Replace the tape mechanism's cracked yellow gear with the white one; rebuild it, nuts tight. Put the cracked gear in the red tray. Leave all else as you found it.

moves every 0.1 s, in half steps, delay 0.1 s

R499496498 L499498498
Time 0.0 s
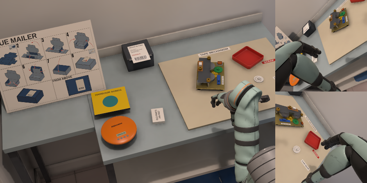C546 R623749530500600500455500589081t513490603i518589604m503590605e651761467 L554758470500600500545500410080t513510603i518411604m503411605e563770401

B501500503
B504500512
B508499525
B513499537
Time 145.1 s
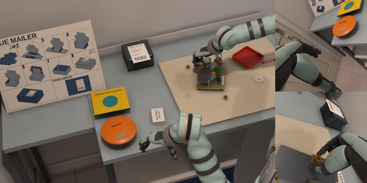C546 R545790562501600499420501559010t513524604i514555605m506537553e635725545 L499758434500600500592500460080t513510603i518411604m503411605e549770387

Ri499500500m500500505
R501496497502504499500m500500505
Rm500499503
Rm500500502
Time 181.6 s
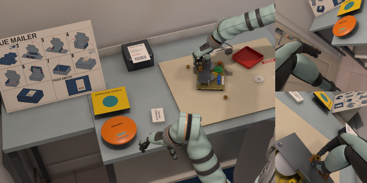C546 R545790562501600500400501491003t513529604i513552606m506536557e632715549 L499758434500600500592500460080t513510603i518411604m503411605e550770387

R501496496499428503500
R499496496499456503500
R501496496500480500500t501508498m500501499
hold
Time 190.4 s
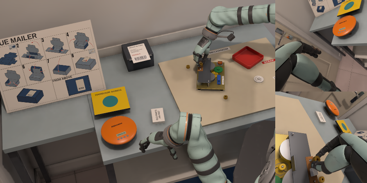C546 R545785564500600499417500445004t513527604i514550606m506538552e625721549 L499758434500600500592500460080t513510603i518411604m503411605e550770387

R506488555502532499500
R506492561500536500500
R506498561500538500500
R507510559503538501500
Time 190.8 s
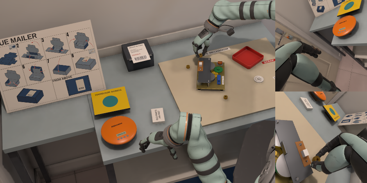C546 R546784576500600499406500467004t513527604i514550606m506538552e626719549 L499758434500600500592500460080t513510603i518411604m503411605e550770387

R508522554503538501500
R506536542502536499500
R504548530502536499500
R501546516502532499500
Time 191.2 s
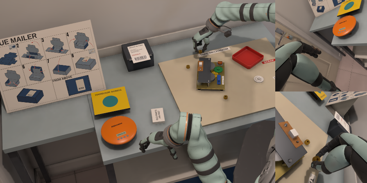C546 R547790588500600499400500495004t513527604i514550606m506538552e624722548 L499758434500600500592500460080t513510603i518411604m503411605e550770387

R502540506502526499500
R502528499502518499500
R501518497503512501500e496504499
R501512497
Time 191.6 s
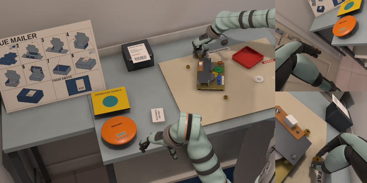C546 R547799590500600500401500512004t513527604i514550606m506538552e623726547 L499758434500600500592500460080t513510603i518411604m503411605e550770387

R501510497500502500500
hold
hold
hold
Rt501506498i500494498
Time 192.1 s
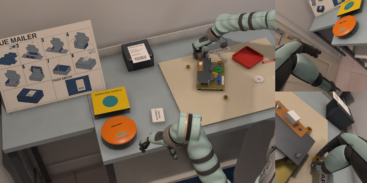C546 R547801590500600500401500514004t513527604i514550606m506538552e622727547 L499758434500600500592500460080t513510603i518411604m503411605e550770387

Rt500501500i500499500
Rt500499500i500501500
Rt500499500i500502500
Rt500498500i500502500
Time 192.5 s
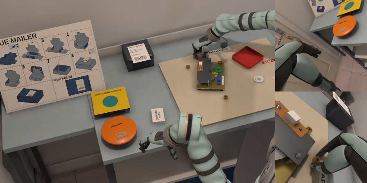C546 R548801590500600500401500514006t513525605i513551606m506538552e622727547 L499758434500600500592500460080t513510603i518411604m503411605e550770387

Rt500498500i500503500
Rt500497500i500504500
Rt500498500i500505500
Rt501500500
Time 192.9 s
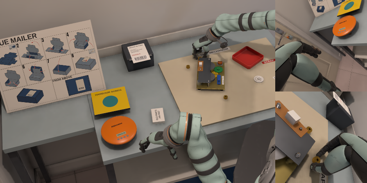C546 R548801590500600500401500514010t513523605i514553605m506538552e622727547 L499758434500600500592500460080t513510603i518411604m503411605e550770387

Ri500503500
R501494497
R501488497
R501478497m500499504
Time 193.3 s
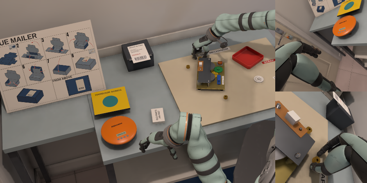C546 R547801590500600500401500514011t513523605i513556605m506538552e622727547 L499758434500600500592500460080t513510603i518411604m503411605e550770387

R501468497t499500500i499499500m500499505
R502458493m500500505
R500442487m499500505
R499434471m499500505
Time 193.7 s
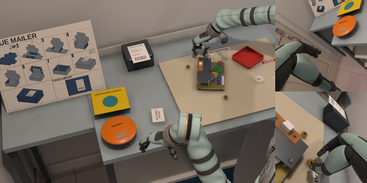C546 R548794589500600500401500514011t513523605i513556605m506537557e625722548 L499758434500600500592500460080t513510603i518411604m503411605e550770387

R496436444
R494454426m500500502
R495482417m500500501
R497502427
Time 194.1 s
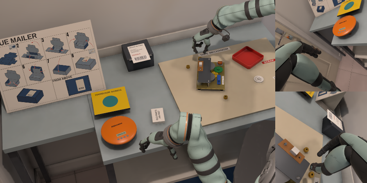C546 R547783577500600501401500514010t512523605i513556605m505536561e631710550 L499758434500600500592500460080t513510603i518411604m503411605e550770387

R497514453
R497514473
R498506488
R501498496500498500500
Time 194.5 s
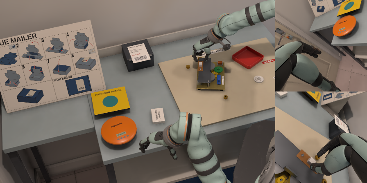C546 R546786568500600500401500514010t512523605i513556605m505536562e632708550 L499758434500600500592500460080t513510603i518411604m503411605e549770387

hold
hold
R501506497
R501516497
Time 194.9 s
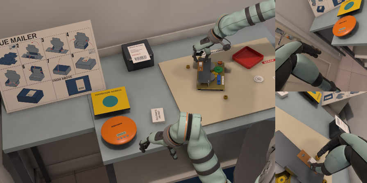C546 R546786568500600500401500514010t512523605i513556605m505536562e632708550 L499758434500600500592500460080t513510603i518411604m503411605e550770387

R501516497
R501510497
hold
hold
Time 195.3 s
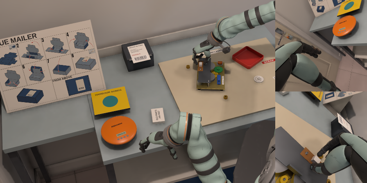C546 R546790568500600500401500514010t512523605i513556605m505536562e631711550 L499758434500600500592500460080t513510603i518411604m503411605e550770387

R501496497501500502500
hold
hold
Rt500503500i500497500
R501498496t500506500i500495500
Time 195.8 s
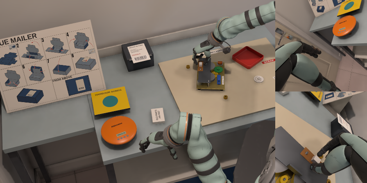C546 R546790568499600500401499514010t513523605i513556605m505536562e631711550 L499758434500600500592500460080t513510603i518411604m503411605e550770387

Ri500495500
Rt500505500i501494500
Rt500505500i501494500
Rt500502499i500498499
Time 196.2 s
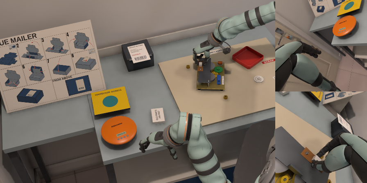C546 R546790568499600500401499514003t513528605i513551606m505536562e631711550 L499758434500600500592500460080t513510603i518411604m503411605e550770387

Rt501506498i501495498
Rt501510496i501491496m500500498
Rt501511496i502489496m500500497
hold
